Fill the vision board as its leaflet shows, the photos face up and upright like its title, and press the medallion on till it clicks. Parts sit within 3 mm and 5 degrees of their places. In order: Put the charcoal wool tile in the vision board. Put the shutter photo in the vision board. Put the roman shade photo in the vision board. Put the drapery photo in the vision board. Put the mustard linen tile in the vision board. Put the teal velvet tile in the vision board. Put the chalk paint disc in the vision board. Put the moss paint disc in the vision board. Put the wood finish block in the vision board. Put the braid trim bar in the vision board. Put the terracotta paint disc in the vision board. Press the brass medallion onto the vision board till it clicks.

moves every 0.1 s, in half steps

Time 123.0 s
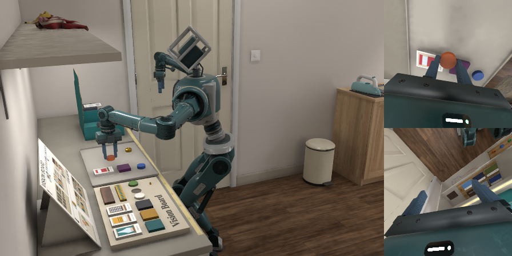C519 R446642857501600500494500400110e499620898 L401674660500600500591500542037e468629633

L565498396
L563498397500502500500
L562500395500504500500
L564500395
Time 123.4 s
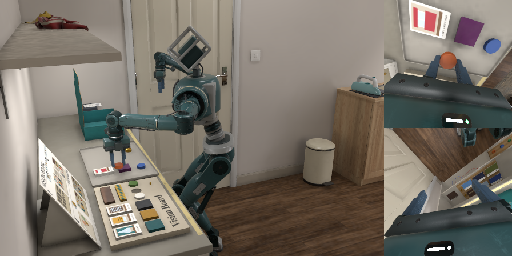C519 R446642857501600500494500400110e499620898 L415674637500600500592500540037e487622629

L565500396499502498500
L563498397497502499500e560482503
L563498397498504501500e552490504
L559500403500504500500e539486505
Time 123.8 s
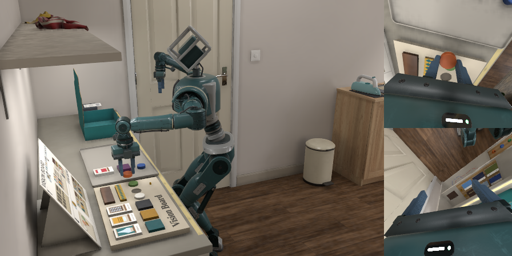C519 R446642857501600500494500400110e499620898 L428674615500600500593500538037e501618629

L555502414e528486505
L544502429499502498500e521496504
L535504444
L523506462
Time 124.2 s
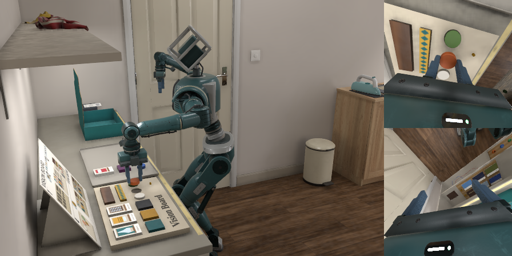C519 R446642857501600500494500400110e499620898 L437675600501600501593499536037e505616630

L514508477
L505506491
L501508497
L500508500
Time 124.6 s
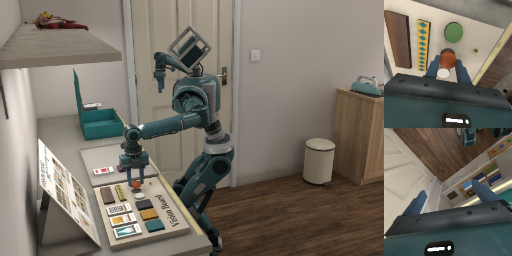C519 R446642857501600500494500400110e499620898 L438677598501600500593499536037e506616630

L500508500
hold
L500502500
hold
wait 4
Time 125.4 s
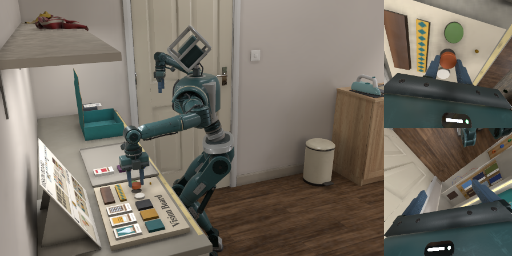C519 R446642857501600500494500400110e499620898 L438677598501600500593499536037e506616630

L498506501
L498512501
L500516500
L500516500
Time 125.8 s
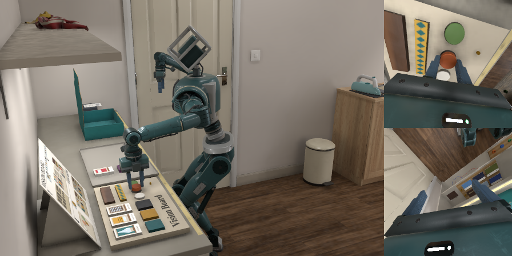C519 R446642857501600500494500400110e499620898 L438680598501600500593499537037e505616630

L500514500
L500512500
L500510500
L500508500
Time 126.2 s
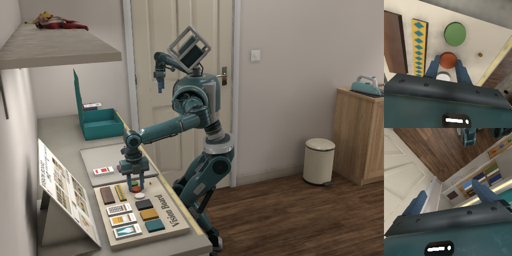C519 R446642857501600500494500400110e499620898 L438683598501600500593499536037e505616630

L500504500
hold
hold
L500502500500502500510
L500502500500502500508
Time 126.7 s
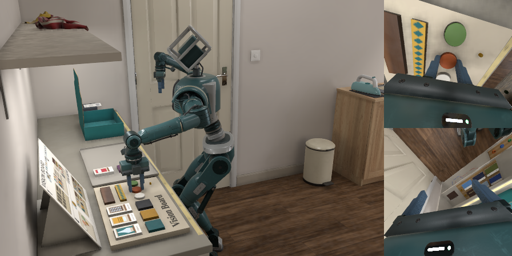C519 R446642857501600500494500400110e499620898 L438683598501600500593499536042e505616630

hold
hold
L500494500
L500486500
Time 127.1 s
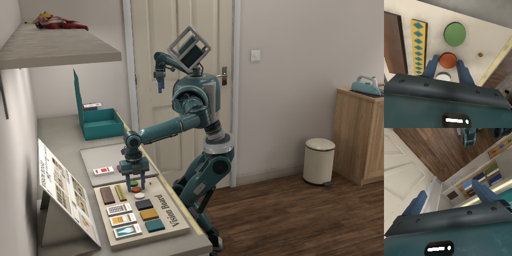C519 R446642857501600500494500400110e499620898 L438682598501600500593499536045e505616630

L499478503
L498470510
L492470527500498500500
L487476551
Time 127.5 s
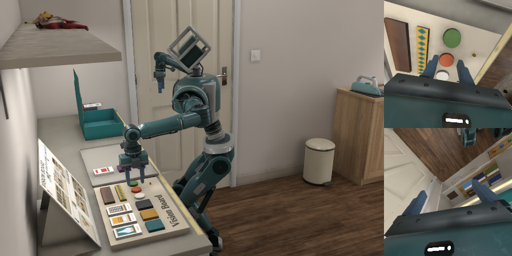C519 R446642857501600500494500400110e499620898 L437676603501600500593499536045e506615630

L481484578500498500500
L477492599
L474500611501498502500e500504500
L472502614501498502500e490510498
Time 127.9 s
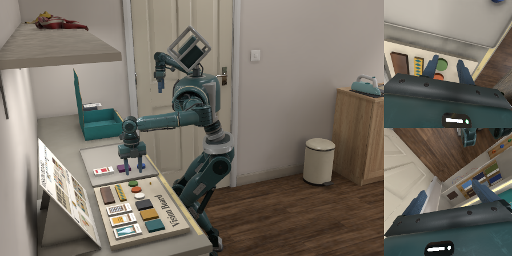C519 R446642857501600500494500400110e499620898 L432675624500600499593500538045e507615630

L471500617502496499500e478512494
L472500618e466512493
L471500617500498500500e456516493
L473502616500498500500
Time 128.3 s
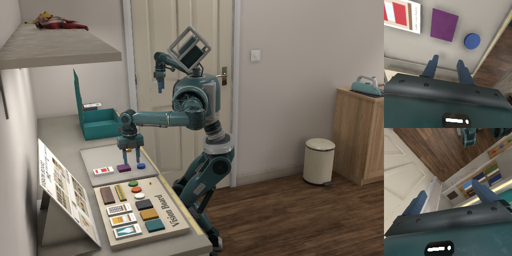C519 R446642857501600500494500400110e499620898 L426675650500600499592500540045e500618629

L473502616502498499500
L471500617503498501500
L473500616503496501500
L473500616
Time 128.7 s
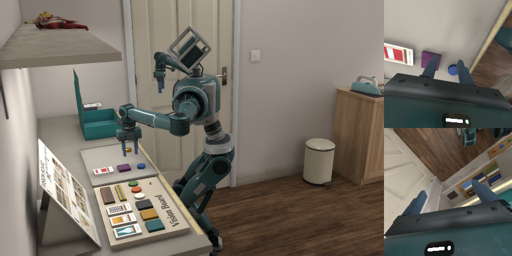C519 R446642857501600500494500400110e499620898 L421675675500600500591500542045e483624629

L473502616500498500500
L471502617500498500500e387532535
L474504611500496500500
L476504602
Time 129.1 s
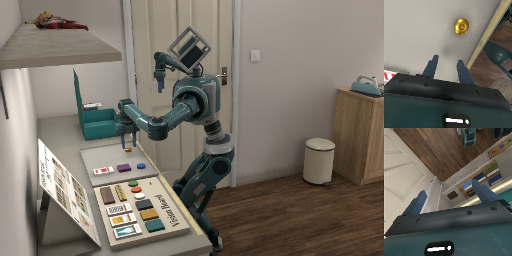C519 R446642857501600500494500400110e499620898 L415675699500600499590501543045e459631637

L481506588
L483506572
L488504553
L493502534502498499500
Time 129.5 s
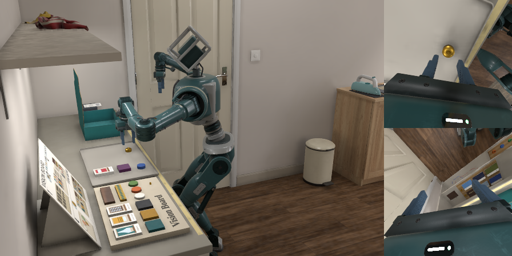C519 R446642857501600500494500400110e499620898 L412676714500600499590500544045e445636647

L496502517
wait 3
L500500500
hold
hold
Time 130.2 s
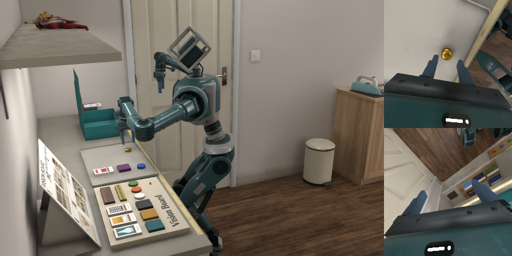C519 R446642857501600500494500400110e499620898 L412677715500600500590500545045e443636648

L497516499
L493532499
L494538496
L497538499499500503500
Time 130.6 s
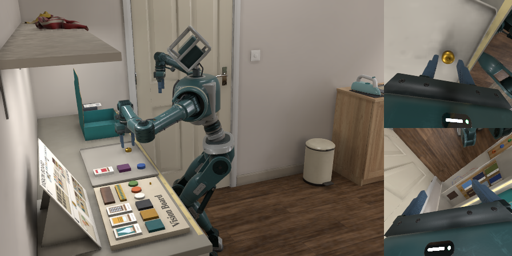C519 R446642857501600500494500400110e499620898 L411682715500600500590500545045e444638648

L500530500
L500518500
L500508500
hold
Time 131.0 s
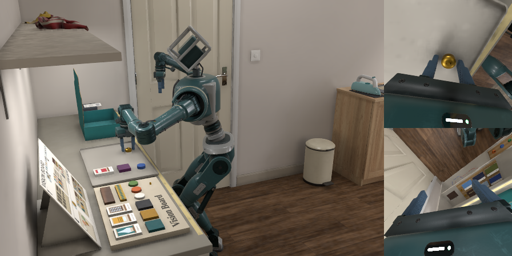C519 R446642857501600500494500400110e499620898 L411687715499600499590501545045e444640648

hold
L500500500500500500481
hold
hold
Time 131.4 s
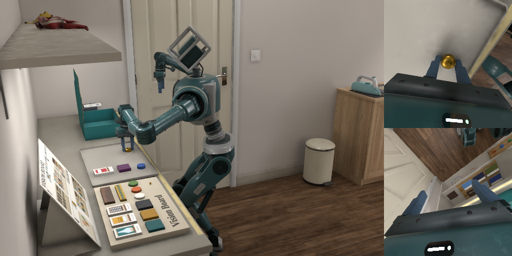C519 R446642857501600500494500400110e499620898 L411687715499600499589501545033e444640648

hold
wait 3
L503500501500500500490
hold
L500500500
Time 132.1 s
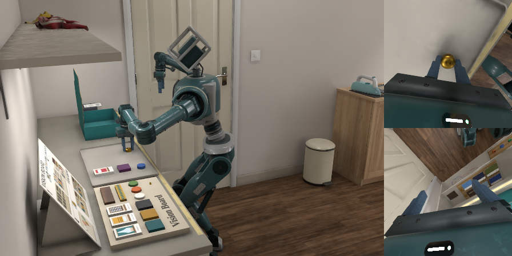C519 R446642857501600500494500400110e499620898 L411687715499600499589501545033e444640648

hold
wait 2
L500486500
L500472500
L501458493
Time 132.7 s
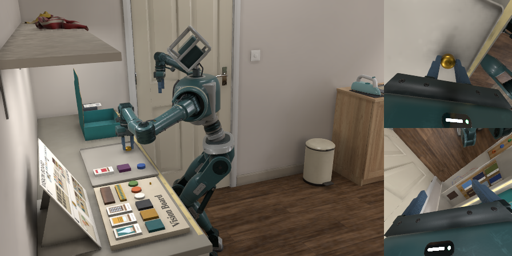C519 R446642857501600500494500400110e499620898 L411684715499600499590501545033e444639648

L506452482
L516456461
L525466437502502499500
L534482412
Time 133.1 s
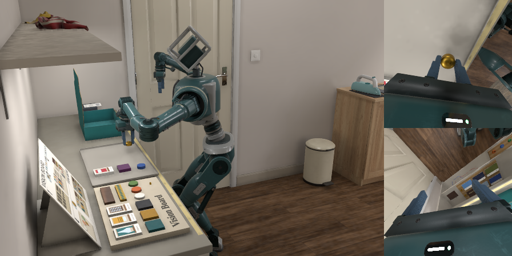C519 R445642857501600500494500400110e499620898 L414675706499600500590501544033e451634642

L542496395499502498500
L545500387499504498500
L545500385
L545498385500502500500
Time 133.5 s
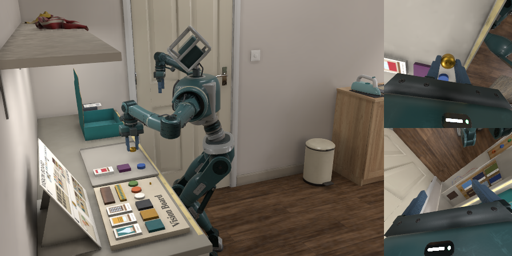C519 R446642857501600500494500400110e499620898 L423674683500600500591500542033e477626630

L547500386500502500500
L547500386500504500500e616458501
L545500385
L545500385498504501500
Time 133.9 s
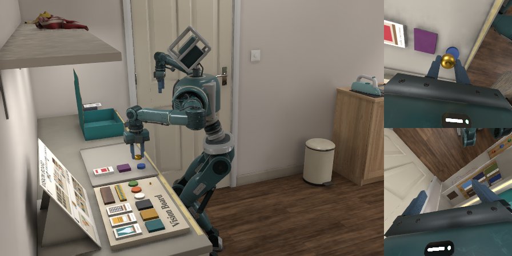C519 R446642857501600500494500400110e499620898 L433674658500600501592500540033e503617630

L546500385497504499500
L547498386
L545498387499502498500e553490517
L543500392500504500500
